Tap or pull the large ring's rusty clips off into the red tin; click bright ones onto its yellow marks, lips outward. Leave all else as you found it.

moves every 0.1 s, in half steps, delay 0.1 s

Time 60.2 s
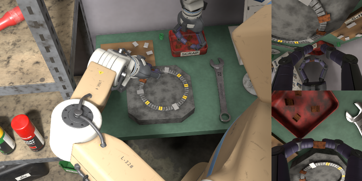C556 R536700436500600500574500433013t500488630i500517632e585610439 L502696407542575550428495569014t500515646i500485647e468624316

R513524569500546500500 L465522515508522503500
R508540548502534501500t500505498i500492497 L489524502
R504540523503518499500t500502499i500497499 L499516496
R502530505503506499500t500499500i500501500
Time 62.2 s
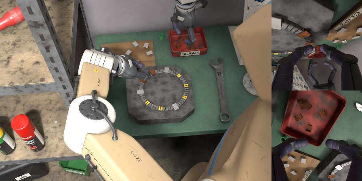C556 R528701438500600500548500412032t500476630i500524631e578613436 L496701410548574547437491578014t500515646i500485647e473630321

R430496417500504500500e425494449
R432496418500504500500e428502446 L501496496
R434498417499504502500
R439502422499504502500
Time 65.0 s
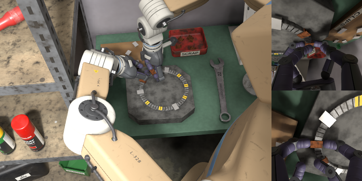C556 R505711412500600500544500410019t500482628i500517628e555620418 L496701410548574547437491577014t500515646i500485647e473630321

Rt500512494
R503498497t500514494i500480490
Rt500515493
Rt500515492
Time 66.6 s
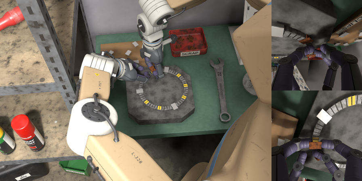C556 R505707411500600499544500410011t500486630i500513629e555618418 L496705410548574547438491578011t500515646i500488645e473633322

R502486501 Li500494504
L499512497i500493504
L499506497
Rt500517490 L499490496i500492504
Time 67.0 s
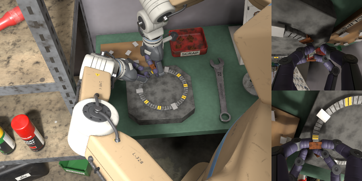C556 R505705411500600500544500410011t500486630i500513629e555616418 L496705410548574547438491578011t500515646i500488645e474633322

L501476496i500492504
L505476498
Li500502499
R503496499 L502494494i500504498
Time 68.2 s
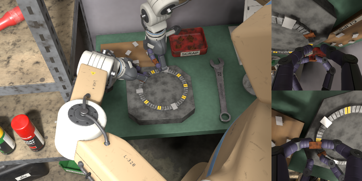C556 R509701416500600500544500410012t500485631i500514629e558614421 L494700406540577549426495568015t500515646i500484647e469628318

R571496575t500508496i500490495 L482498462485456501500e477484475
R572498577501498498500 L489500473491468501500
R571498579501498498500i500490495 L493504483496482501500
R571500579i500491495 L497502490497492501500
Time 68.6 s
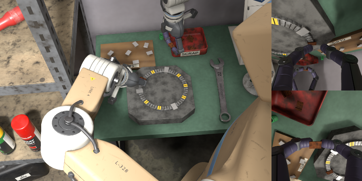C556 R523701433500600500545500411012t500485631i500514629e572611432 L490701400525582551411499545015t500515646i500484647e464623312

R568506576501498498500t500507496
R555524558
R543540541500498500500t500505497i500493497 L501498496
R522540521t500502499i500497499
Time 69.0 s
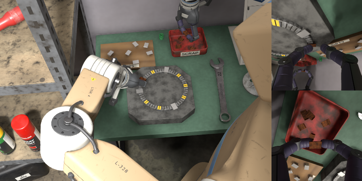C556 R537706450500600499547499412013t500485631i500514629e586615441 L489701399523583551410499543015t500515646i500484647e464623312

R505528504t500499500i500501500
R499512496t500497500i500503500
Rt500494500i500505500
Rt500491499i500509501
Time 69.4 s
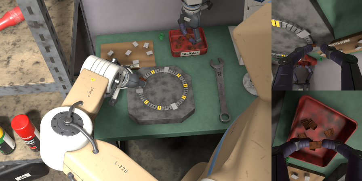C556 R538710450500600499547499412018t500482632i500517630e586617441 L489701399524583551410499543015t500515646i500484647e464624312

Rt500494499i500507501
Ri500504501
Rt500500499
hold
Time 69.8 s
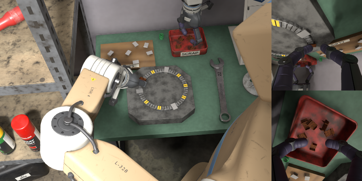C556 R538710450500600499547499412032t500475630i500524631e586617441 L489701399524583551410499543015t500515646i500484647e464623312

hold
hold
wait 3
R499498496e491496495
hold
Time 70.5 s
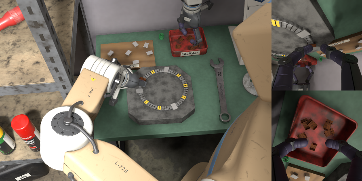C556 R538710450500600499547499412032t500475630i500524631e586617441 L489701399524583551410499543015t500515646i500484647e464624312

hold
hold
hold
R501484496
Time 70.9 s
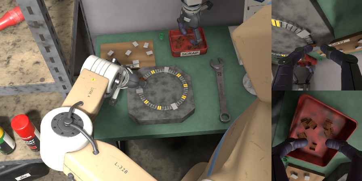C556 R538710450500600499547499412032t500475630i500524631e586616441 L489701399524583551410499543015t500515646i500484647e464624311

R498468493
R484456479502494501500
R467450461500486500500
R451464442500480500500
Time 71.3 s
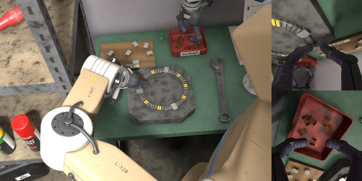C556 R536705449500600500549500413032t500475630i500524631e586613440 L490701399524583551410499543015t500515646i500484647e464624311

R437482428500476500500
R429494419501472498500
R431498420500472500500
R429496419499472502500
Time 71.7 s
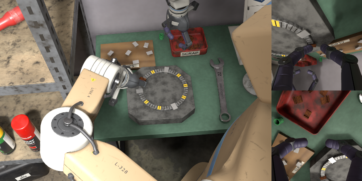C556 R523700435501600500563500422032t500475630i500524631e574610433 L489701399524583551410499543015t500515646i500484647e464624312

R431496420500472500500
R433498420500474500500
R432500422499474502500
R437502428499474502500
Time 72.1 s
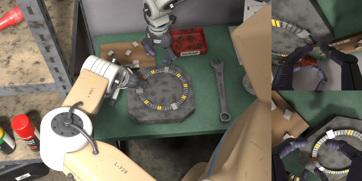C556 R508700417501600500578499437032t500475630i500524631e559611420 L489701399524583551410499543015t500515646i500484647e464624312

R448508439500478500500
R467516461500488500500
R487520483501494503500
R501512496
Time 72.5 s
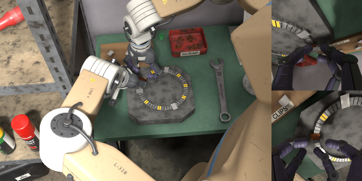C556 R496703404501600500587499450032t500475630i500524631e548615405 L489701399524583551410499543015t500515646i500484647e464624312

hold
R504498499
hold
hold
hold
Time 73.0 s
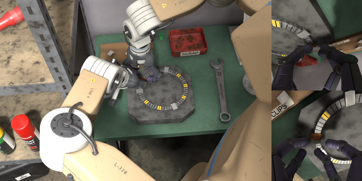C556 R495705404500600500587500451032t500475630i500524631e548616406 L489701399524583551410499543015t500515646i500484647e464624311

R504498501
R506498502
hold
hold
hold
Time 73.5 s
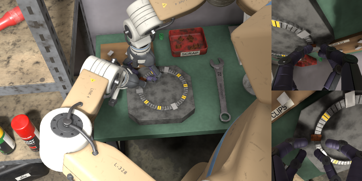C556 R496705404500600500587500451032t500475630i500524631e548616406 L489701399524583551410499543015t500515646i500484647e464624311

R504510499
R503522499 L503500499
R503522499
R503520497t500501500i500499500
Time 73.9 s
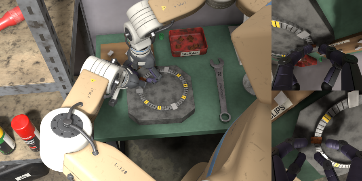C556 R496708404500600500587500451032t500475630i500524631e548618406 L489702399524583551410499543015t500515646i500484647e464624312

R504514499t500505498i500493497
R504508499t500503500i500497500
Rt500506498i500491496
Rt500509496i500486493
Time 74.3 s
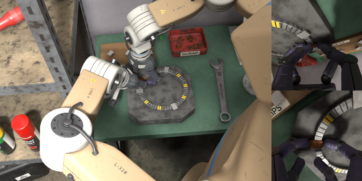C556 R496711404500600500587500451023t500480629i500519629e547620406 L489702399524583551410499543015t500515646i500484647e464624312

Rt500511495i500483491
Rt500513494i500482490
Rt500512494
Rt500514494i500480490
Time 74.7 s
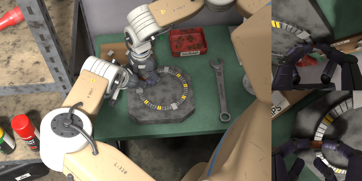C556 R496711404500600500587500451017t500482628i500516627e547620406 L489702399524583551410499543015t500515646i500484647e464624312

Rt500515493
Ri500480490
R503502499t500515492i500482492
L501498498
L501502498
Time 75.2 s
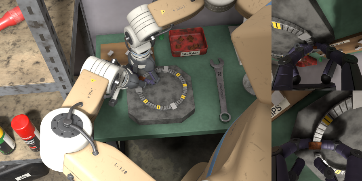C556 R496711404500600500587500451011t500485629i500513627e547620406 L489702399524583551410499543015t500515646i500484647e464624312

R505498498 L503508499
R505494498 L503512499
R505490498 L503512499
R503486499 L501516498
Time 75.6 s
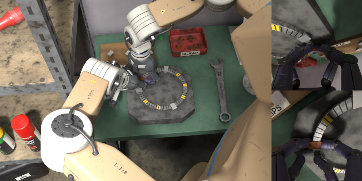C556 R496711404500600500587500451012t500484630i500513628e547620406 L489703399524583551410499543014t500515646i500485646e464625312

R503482499t500515489i500482490 L499518497
R503476499t500518488i500479489 L499520497
R500472500 L499522497497498501500
R502482501500500500500
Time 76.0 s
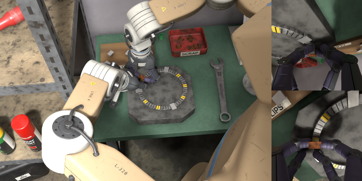C556 R496708404500600500587500451011t500485630i500513629e548619406 L490705399525582551410500543012t500515646i500487645e464626312

R502486501i500478487 Li500497503
R502486501
L499512497i500496504
R503494499 L499506496
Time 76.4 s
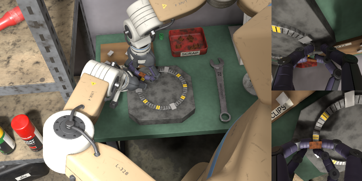C556 R496705404500600500587500451011t500485630i500513630e548617406 L490705399525582551410500543012t500515646i500487644e464627312

L499492496i500495505
L501478496
L503476497
Li500501499
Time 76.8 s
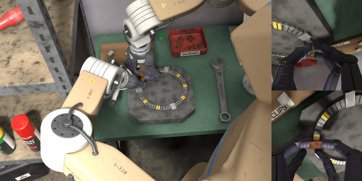C556 R496705404501600500587500451011t500485630i500513630e548616406 L489702399524583551410500543017t500515646i500482649e464624312

Li500503498
Li500502498
hold
Li500500499
L504498501
Ri500477485
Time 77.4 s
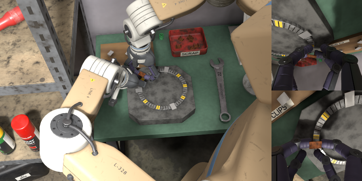C556 R496705404500600500587500451011t500485630i500513630e548616406 L489701399524583551410500543014t500515646i500485647e464624311

hold
hold
R504486499500502500500t500514491i500481489 L500488494
R511474506500504500500t500512493i500484492e507480505 L497476486
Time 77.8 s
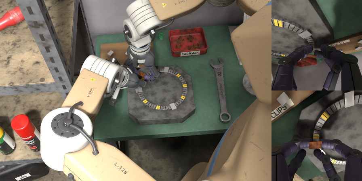C556 R496705404500600500587500451011t500485630i500513630e548616406 L489701399524583551410500543014t500515646i500485647e464624312

R532474529500516500500t500510494i500486493 L489460471
R553482553500530500500i500488494 L483448458
R565490568500538500500t500509495i500489495 L480444455e478462454
R573494575500542500500t500508495i500489495 L480446455e481464453
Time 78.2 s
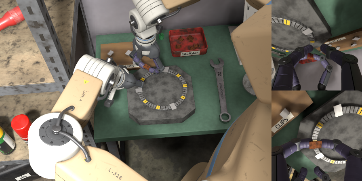C556 R502700411500600500581500441012t500485630i500514630e553612413 L487694394523583551409500542014t500515646i500485647e460619306

R575496574500544500500t500508496i500490496 L488458464e489474466
R575498574500544500500t500507496 L493472478e494484481
R573498575500544500500 L498486489
R573498575500542500500i500490495
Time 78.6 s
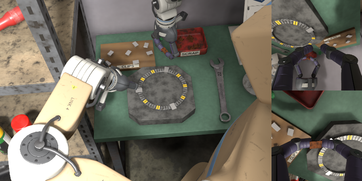C556 R517700427500600500557500418013t500485630i500514631e568611429 L483685386523583551409500542014t500515646i500485647e457613297

R572500573501542498500
R570504572501542498500
R559524560501534498500i500491495
R544544544500526500500t500505497i500493496
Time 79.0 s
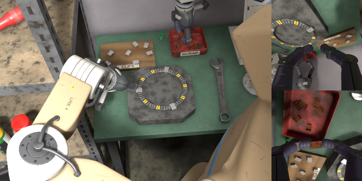C556 R532701444500600500528500404013t500485630i500514631e583613439 L483685386524583551410500543014t500515646i500485647e457612297

R524544522500514500500t500502499i500497499
R507532505t500499500i500501500
R501516496t500496500i500503500
Rt500495500i500505500
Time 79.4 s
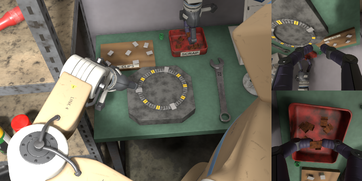C556 R538710451500600499516499401015t500484630i500515631e587619442 L483685386524583550410500543014t500515646i500485647e457612297

Rt500491500i500509500
Rt500494500i500507500
Rt500497500i500504500
hold
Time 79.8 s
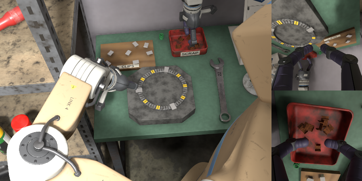C556 R538710450500600499516499401031t500476630i500523631e587619442 L483685386524583551410500543014t500515646i500485647e457612297

hold
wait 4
R499496496 L499498496
hold
hold
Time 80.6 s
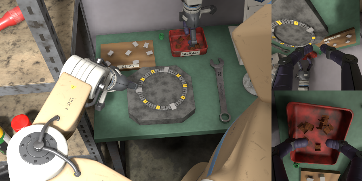C556 R538710450500600499516499401032t500476630i500524631e587619442 L483685386524583551410500543014t500515646i500485647e457612297

hold
R501486498 L512496502
R499472496 L528496506
R500454483e496470492 L548498513
R496444469 L560498517
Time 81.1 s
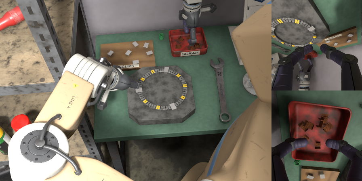C556 R538708450500600500516500401032t500476630i500524631e587618442 L486685387524583550410500543014t500515646i500485647e458612298

R493460449 L552496515
R490482433e483480488 L535496509
R491494443e479482486 L516498502
R496498464 L503498497
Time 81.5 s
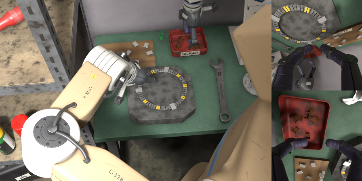C556 R536700440500600500516500401032t500476630i500524631e587611440 L496685391524583550410500543014t500515646i500485647e462612304

R500500483
hold
hold
R501496496
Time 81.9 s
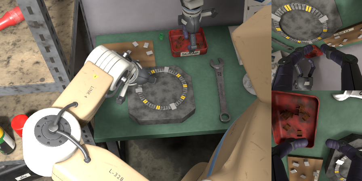C556 R536700436500600500516500401032t500476630i500524631e585610439 L497685391524583550410500543014t500515646i500485647e462612305

hold
R499490497e496504501 L501490496e497502501
R501478498e497502503 L501478496e496500501
R501466496e499492504 L501466498e496494501
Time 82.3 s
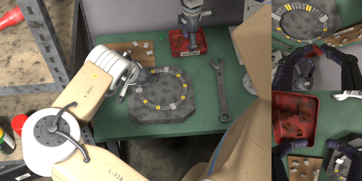C556 R535699436500600499516499401032t500476630i500524631e585610439 L497683390524583551410500543014t500515646i500485647e461612305

R501456496e497484503 L501456498e497488501
R501448496e497476501 L501448496e497480501
R501454498e496474501 L501454496e499476502
R501460498e494474500 L501460498e499476502
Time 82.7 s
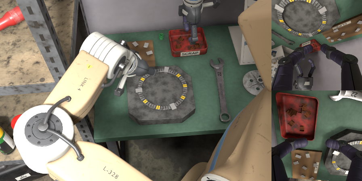C556 R535688436500600499516499401032t500476630i500524631e586605440 L497673390524583551410500543014t500515646i500485647e461607304

R501456496e496472501 L501456498e499472502
R501454496e496470501 L501454496e499470502
R501454496e496468499 L501454496e499470502
R501458496e494470498 L501460496e501472503
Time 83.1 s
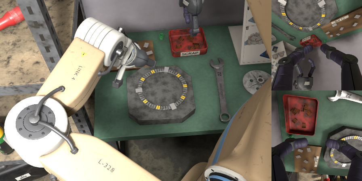C556 R535679436500600499516499401032t500476630i500524631e586598440 L497663391524583551410500543014t500515646i500485647e460601304

R501462496e494472498 L501464496e501476503
R501464498e494472498 L501464498e501478503
R501468498e494474498 L501466498e501480503
R501468496e494474498 L501468496e499480502
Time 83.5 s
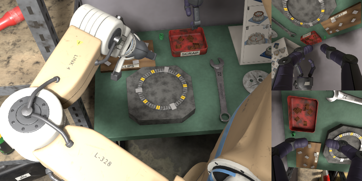C556 R535672436500600499516499401032t500476630i500524631e586591440 L497656391524583551410500543014t500515646i500485647e461595305

R502466494e494470498 L501466496e499478502
R501462496e494464498 L501460496e501476503
R501460496e494464498 L501462496e501478503
R501468496e494470498 L501470496e499482504
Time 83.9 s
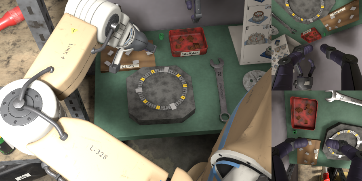C556 R535665436500600499516499401032t500476630i500524631e586586440 L497649391524583551410500543014t500515646i500485647e461591305

R501482496e494480498 L501482496e499494504
Le499502502
L501498498
hold
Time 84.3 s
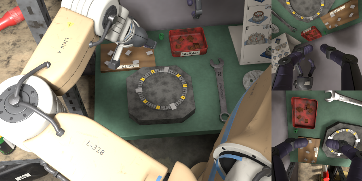C556 R535663436500600499516499401032t500476630i500524631e586581440 L497647391524583551410500543014t500515646i500485647e461589305

hold
hold
B500501503
B502502513
B504505527
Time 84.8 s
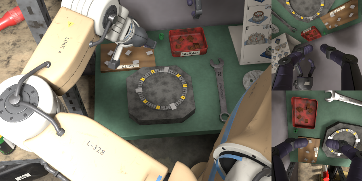C556 R535663436500600499516499401032t500476630i500524631e586581440 L497647390523583551409500542014t500515646i500485647e461589305

B506508542
B507510554
B508511562
B509512568
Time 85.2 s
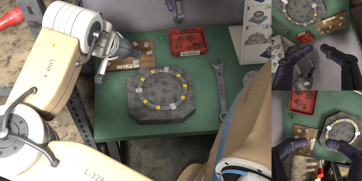C556 R517663430500600499528499404032t500476630i500524631e567581440 L484647380517583553405500531014t500515646i500485647e459589290

B510513571
R503496499 L503496497 B509513572
B509512568
B508511561
